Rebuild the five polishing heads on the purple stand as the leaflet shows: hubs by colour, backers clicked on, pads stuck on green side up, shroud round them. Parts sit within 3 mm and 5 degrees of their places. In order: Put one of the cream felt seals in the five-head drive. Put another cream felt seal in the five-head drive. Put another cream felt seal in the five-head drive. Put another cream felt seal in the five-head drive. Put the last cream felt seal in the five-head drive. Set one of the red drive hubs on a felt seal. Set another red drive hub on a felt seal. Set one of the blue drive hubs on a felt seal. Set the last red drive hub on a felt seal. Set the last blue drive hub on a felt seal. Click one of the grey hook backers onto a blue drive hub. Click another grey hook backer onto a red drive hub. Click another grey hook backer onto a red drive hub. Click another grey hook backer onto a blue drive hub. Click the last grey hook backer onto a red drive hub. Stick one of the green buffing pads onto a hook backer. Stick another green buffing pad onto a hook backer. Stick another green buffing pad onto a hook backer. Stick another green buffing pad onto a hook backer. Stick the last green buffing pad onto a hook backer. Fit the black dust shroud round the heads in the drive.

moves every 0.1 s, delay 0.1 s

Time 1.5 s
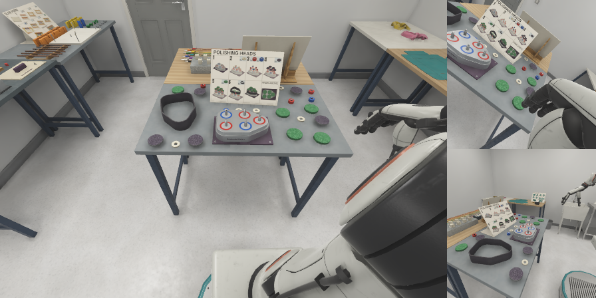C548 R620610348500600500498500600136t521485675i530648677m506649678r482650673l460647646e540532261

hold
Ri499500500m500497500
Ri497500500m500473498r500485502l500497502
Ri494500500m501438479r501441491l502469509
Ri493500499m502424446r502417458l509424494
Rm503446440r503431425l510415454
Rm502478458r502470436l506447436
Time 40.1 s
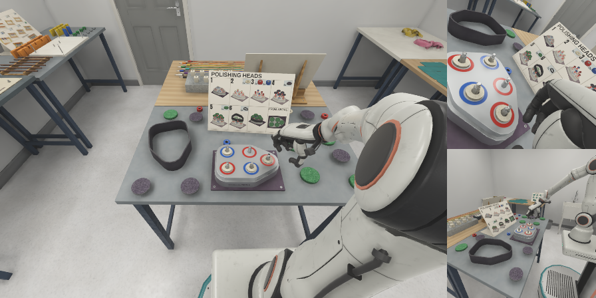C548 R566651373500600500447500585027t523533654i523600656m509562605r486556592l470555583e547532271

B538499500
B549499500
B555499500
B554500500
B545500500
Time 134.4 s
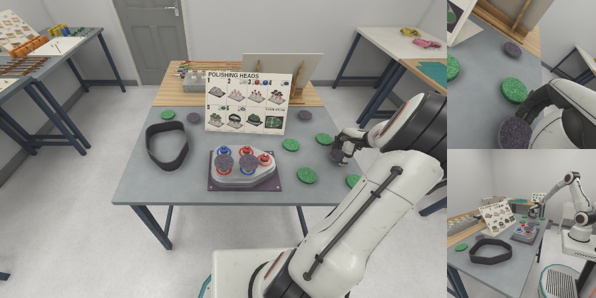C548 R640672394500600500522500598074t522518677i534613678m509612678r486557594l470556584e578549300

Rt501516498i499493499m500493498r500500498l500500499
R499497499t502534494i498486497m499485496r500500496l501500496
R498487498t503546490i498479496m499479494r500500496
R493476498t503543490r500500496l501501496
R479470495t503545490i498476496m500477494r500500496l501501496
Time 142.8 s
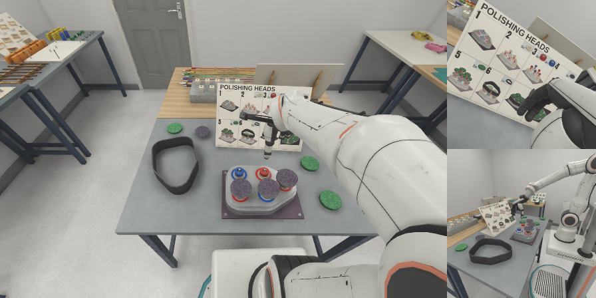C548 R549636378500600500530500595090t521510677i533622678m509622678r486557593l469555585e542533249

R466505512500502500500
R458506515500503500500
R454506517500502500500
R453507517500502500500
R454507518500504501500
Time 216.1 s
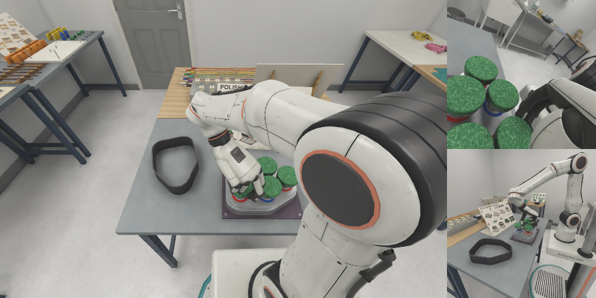C548 R520644337500600500574500432078t522514677i534615678m509614678r486561579l469559572e535533275

Rt500498500i500502500m500502500
R501496499t500494500i500507500m500510500r500497504l501498504
R501488499t500496500r500496505l500498505
R500482499t500498500m500505500r500498509l501498508
R501481499r500499505l501499506
R501486500t499501500r500500503l500500504
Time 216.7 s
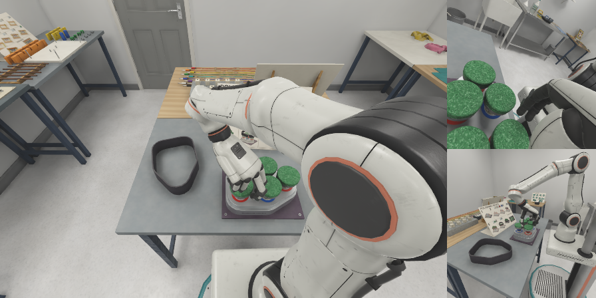C548 R520638337500600500574500432091t522510677i534622678m509623678r486558587l469556579e536533273

R501494500r500500503l500500502
Rr500500503l500500503
Rr500500503
Rr500500503
Rl501499501
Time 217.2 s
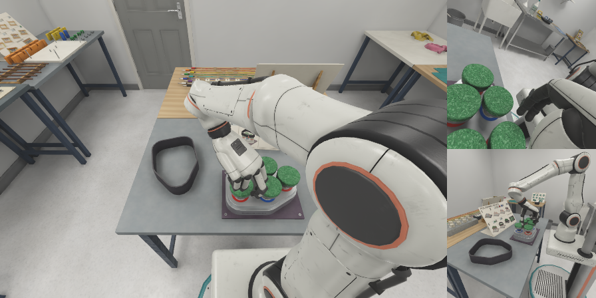C548 R520636337500600500574500432090t521511677i534622678m509622679r486557592l469556584e537533272

R500499501500499501500t500502500i500498500m500497500
R493497509502495502500t500508500i500492500m500491500
R485495518503491504500t500511500i500489500m500488500
R477493528504486506500t500511500i500489500m500487500
R472492535504483506500t500510500i500488500m500487500
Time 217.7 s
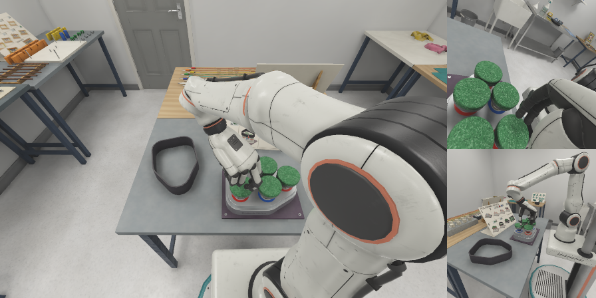C548 R515635343496600503580505440072t521519677i534613678m509612679r486557593l470555585e536533273

R469491539504480507500t500509500i500487500m500487500
R469494539504480507500t500509500i500487500m500487500
R469499540504480507500t500510500i500487500m500487500
R469506539503480508500t500511500i500493500m500493500
R470514538503479508500t500511499i500494499m500496499
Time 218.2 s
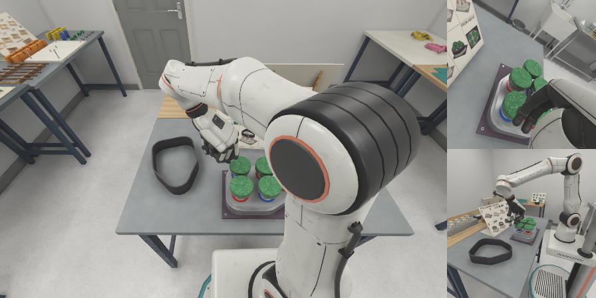C548 R497633365483598504595518473036t521534677i534593679m509591679r486557593l470555585e530535281

R472520537503479508500t500503499i499496499m500497499
R473524535502480509500t501509497i499492498m500493497r500500497l500501497
R473526535502481509500t500503500i500499500m500500499r499500500l500501500
R475527534501482508500t500506499i500499500m500498499r500500499l500500499
R477526532501483508500t501513496i499495498m500495498r500501497l500500497
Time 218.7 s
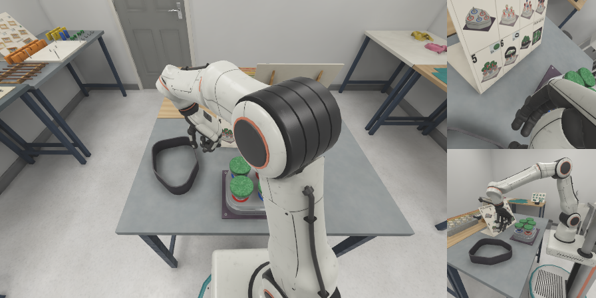C548 R480645384469595495595531510020t522545675i534586677m509586677r486557592l470556584e522540294

R482522525501487506500t500497501i500502501m500502501r500500501l500499501
R489516515501491504500t500503500i500499500m500499500r499500500l501500500
R496509507t499492503i501505501m500506502r500499503l501500503
Rm500503501
Ri500503501
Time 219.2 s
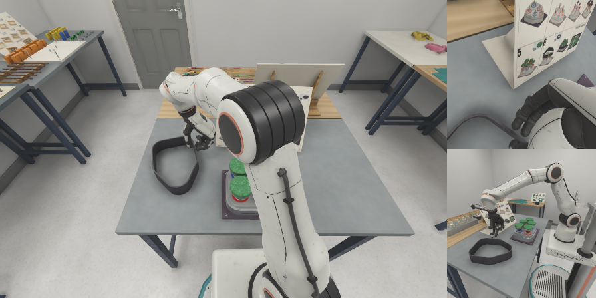C548 R473655394465593488589537527018t522547676i534587677m509587677r486557593l470556584e517547304

hold
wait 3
R501498498
hold
hold
hold
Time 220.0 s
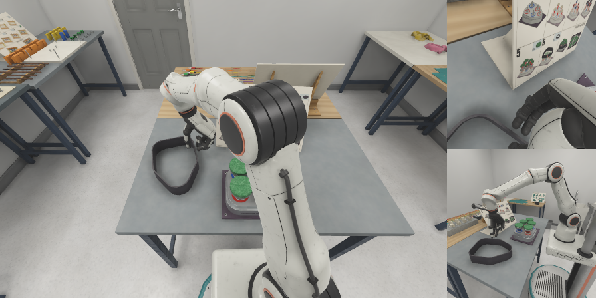C548 R473654393464593489589537527023t521544676i533589678m509588678r486557594l470556585e517546303

R504512500500501500500
R505524501500502500500
R504527500
R502522499
R502512499
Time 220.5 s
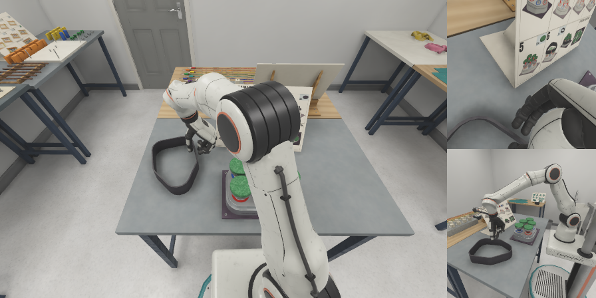C548 R474663394464593489589537525023t521544676i533589678m509588678r486557594l470556585e516548306

hold
hold
hold
Rt500503500i500497500m500498500
R501498499t500505500i500495500m500496500
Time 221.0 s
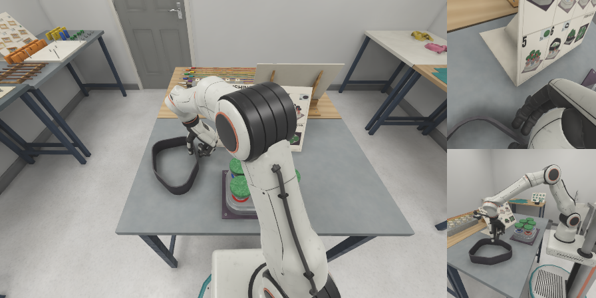C548 R474666394464593489589537525023t521544676i533588678m509588678r486557594l470556585e515549307

R501498499i500495500m500496500
Rt500504500i500495500m500496500
Rt500504500i500495500m500496500
Ri500494500m500496500
Rt500504500i500494500m500495500
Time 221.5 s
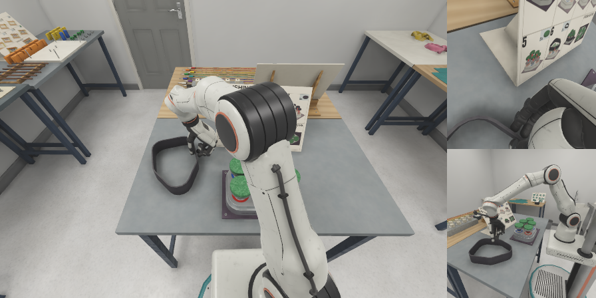C548 R474666394464593489589537525009t522551676i534580678m509582678r486557594l470556585e515549307

Rt500499500i500494500m500495500
Ri500499499m500495500
Rm500495500
Rt500511497i499494498m500498498r500500499l500500499
Rt501520494i498489497m499495496r500500496l500500496
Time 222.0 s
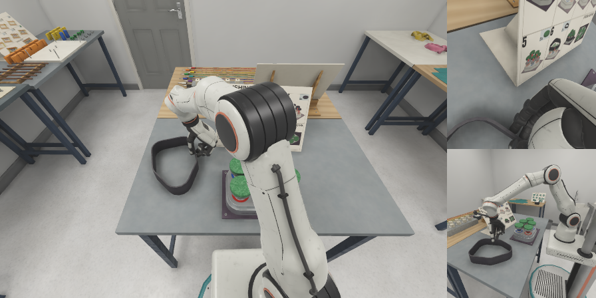C548 R474666394464593489589537525006t522549677i534577678m509576678r486557594l470556585e515549307

Rt502527491i497487496m499492495l501500496
Rt502525491r500500496l501501496
R501497499i497487495r500500496l501501496
R501493499m499491496r500500496
R501484499r500501496l500501497
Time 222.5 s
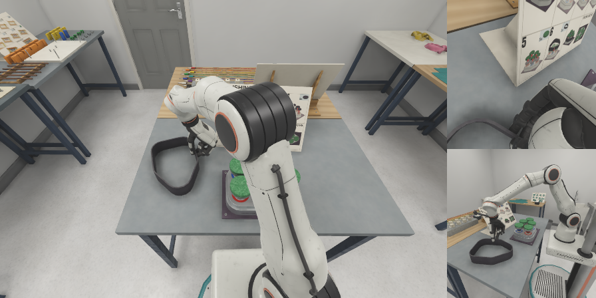C548 R474666394465593490590537525002t521553676i534575678m509576677r486557587l470557579e515549307

R501475499r500501496l500501497
R504466499500497501500
R507459498500493501500r499501497l500501497
R511458496500488501500
R514459495499485501500t504524491r499502498l500501498
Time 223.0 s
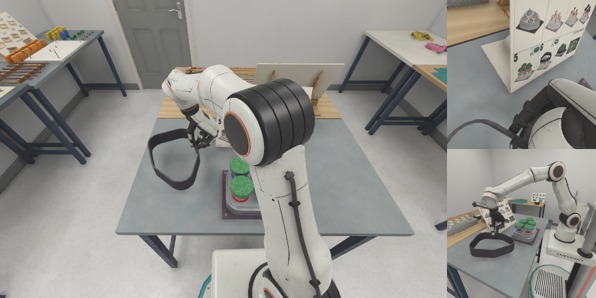C548 R476649393465593488587537532001t521553676i534574678m508576677r486558582l469558574e519545302

R517462494499483501500
R518463494500482501500
R522466493500480501500t503523492r500502499
R526472491499480501500
R530481490499481500500
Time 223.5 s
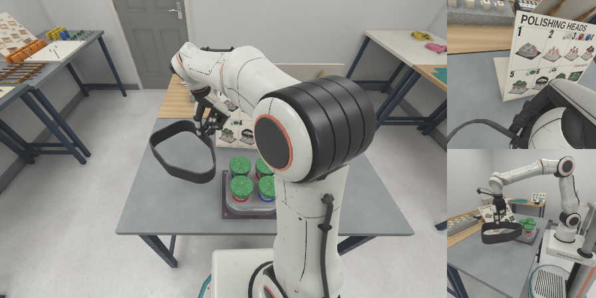C548 R486630390471593477571537560001t521553676i534574678m508576677r486560580l469559573e528538291

R533485489500480500500
R536491487499480501500
R538496486499481501500
R539498486500482500500
R538498486500482500500
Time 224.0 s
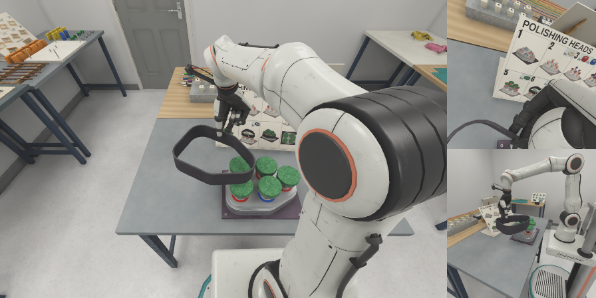C548 R505626383482593467544538581001t521553676i534574678m508576677r486561580l469559573e536534279

R538499485499481500500
R538499485499481500500t504524492i496487495m500491496
R537498486500482500500
R534498487500483500500
R529499489499486499500
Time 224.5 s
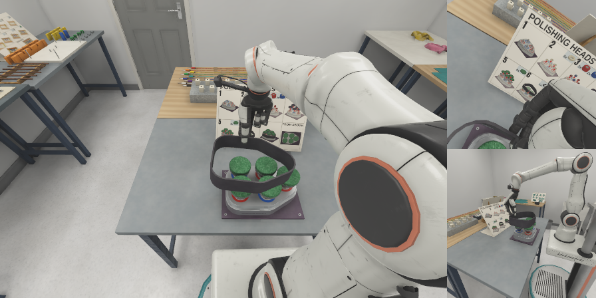C548 R526626375494593464513537592001t521553677i534574678m509577678r486561580l469559573e541532267

R522499492499490499500
R511499495499495499500
R504499498499498499500
hold
hold
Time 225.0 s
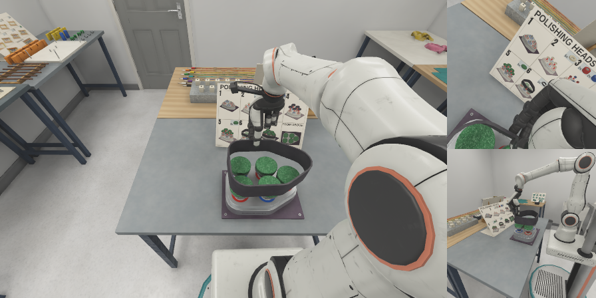C548 R534626372499593463501537593001t521553677i534574678m509577678r486561580l469559573e542532264

hold
hold
R500499499
hold
R500499499499500500500t505523491i496486494
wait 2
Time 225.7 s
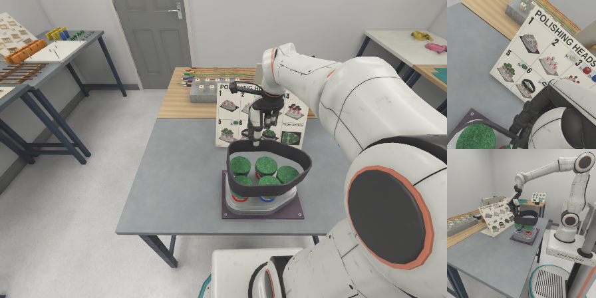C548 R533626372499593463501537593001t521553677i533574678m509576678r486561580l469559573e542532264

R501501500499501499500
R502503500499502499500
R502504501500504498500
R502505501500504498500
R501505501500504498500
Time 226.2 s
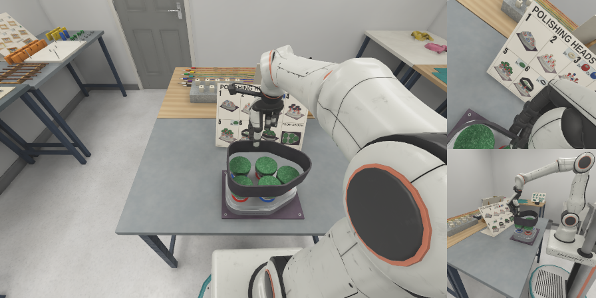C548 R534628373500593463506537593001t521552676i533574678m509576677r486561580l469559573e542532265

R502505501500504498500
R501503500
R501501499499501499500
hold
hold
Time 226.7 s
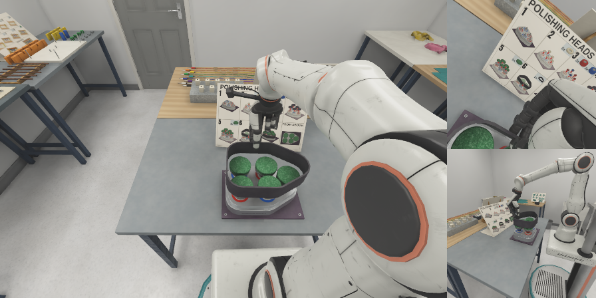C548 R535630373500593464511536593001t521552676i533574678m509576677r486561580l469559573e542532265

hold
R500499500500499500500
R500500500500498501500
R501504499
R501509499
R500511499
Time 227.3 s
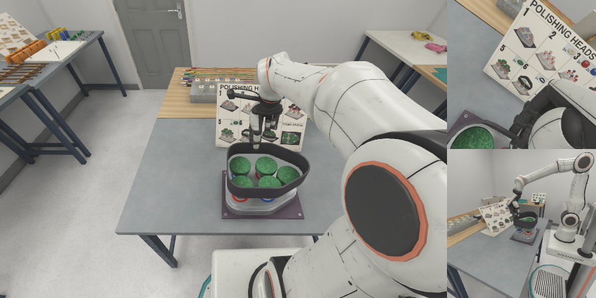C548 R535632373500593464509536593001t521552676i533574678m509576677r486561580l469559573e542532265

R500510499
hold
R501500500
hold
hold
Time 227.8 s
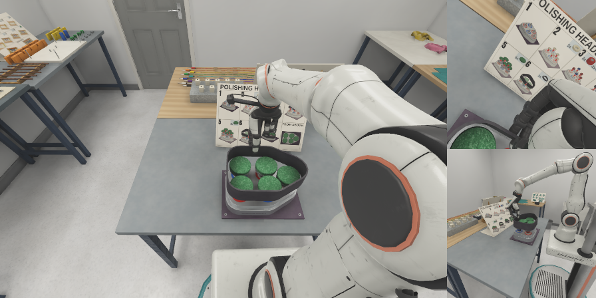C548 R535635373500593464509536593001t521552676i533574678m509576677r486561580l469559573e542532267

R500505499
R500511499t506524492m499493496
R500516499
R501518499
R501518499
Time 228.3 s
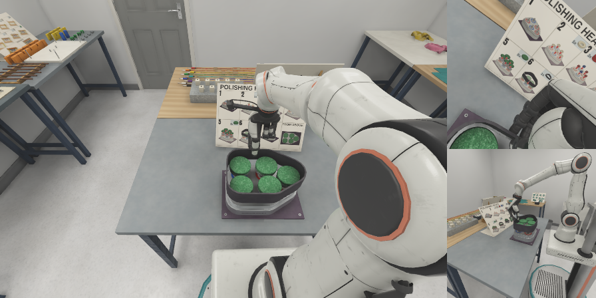C548 R534641373500593464509536593001t521552677i533574678m509576677r486561580l469559573e542532268

R500516499
R500515499
R500514499
R501511499
R501510499
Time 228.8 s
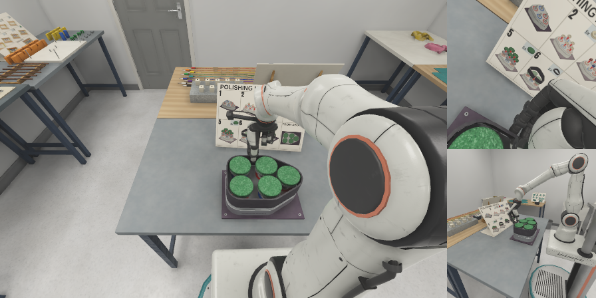C548 R534650373500593464509536593001t521553677i533574678m509576677r486561580l469559573e541532272

R501508499
R500506499
R500504499
hold
R501502499
hold
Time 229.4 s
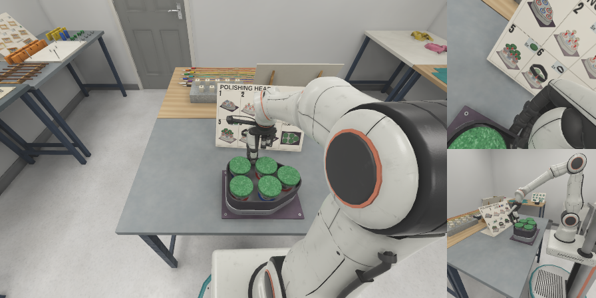C548 R534654374500593464509536593001t521552677i533574678m509576677r486561580l469559573e541533274

hold
R501501500t503512497i498493497m500497499
Rt501500500i500499500m500499500
R501500501500500500500t500499500i500501500m500501500
Rt500499500i500502500m500502500
Rt500500499i500503500m500503500
Rt500499499i500503500m500503500
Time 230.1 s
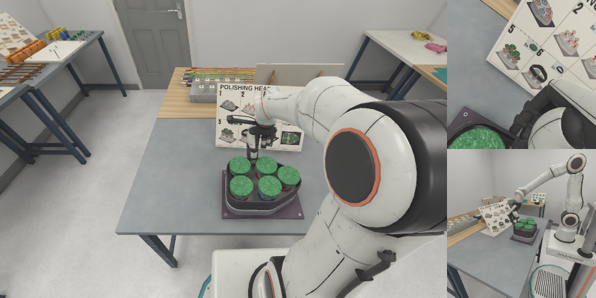C548 R535654374500593464509536593006t521549677i533575678m509577677r486561580l469559573e541533275

Rt500497499i500509500m500505500r500499502l500499502
Rm500505501r500497509l501497508
R500495500r500499507l500499506
R500491499t501501500r500499504l500499503
R500484499t501502500m500501500r500500503l500500502
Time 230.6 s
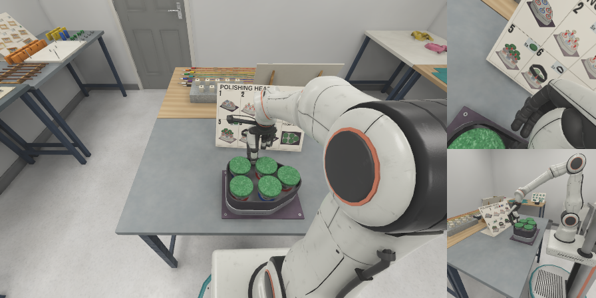C548 R535653374500593464509536593017t521546676i533585678m509584678r486558587l469557579e541533274

R500479499
R501476500r500500503l501500502
R501476499r500500503l501500502
R501479500l501500502
R500485499r500499502l500500502
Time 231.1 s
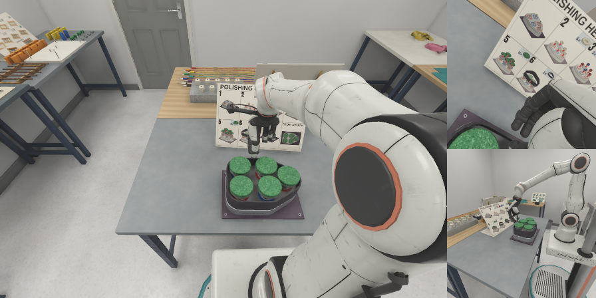C548 R535642374500594465509535593016t522548676i533585678m509584678r486558591l469556582e542532269

R500492499r500499502l500499502
hold
Rl501499501
hold
R502497500t500497500i501503500m500504500
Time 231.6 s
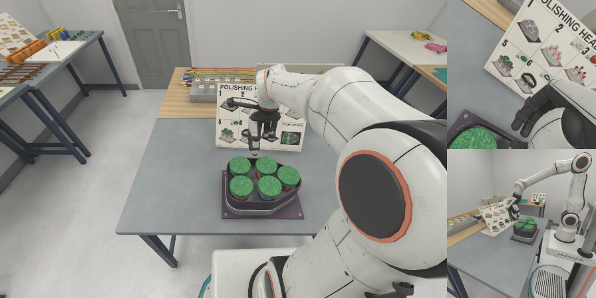C548 R534638374500593464509536593016t522548676i533585678m509584678r486557594l469555584e542532268

R507488500500501502500t500491500i501509500m500510500
R514478500500501503500t500486500i500514500m500514500
R527472500500501502500t500483500i500517500m500516500
R536472500t500484500i500516500m500516500
R535477500
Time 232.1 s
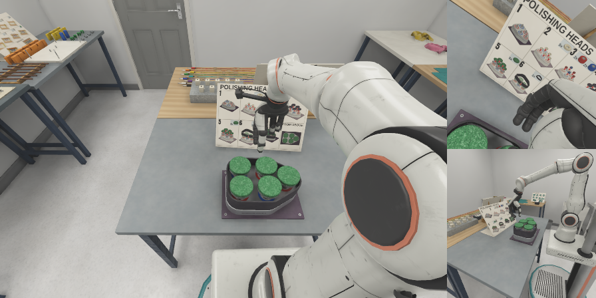C548 R541630374497593464509536593044t522534676i534599678m509599678r486557594l470555585e542532266

R526485499500500500500m500505500
R514492499
hold
R500500500
hold
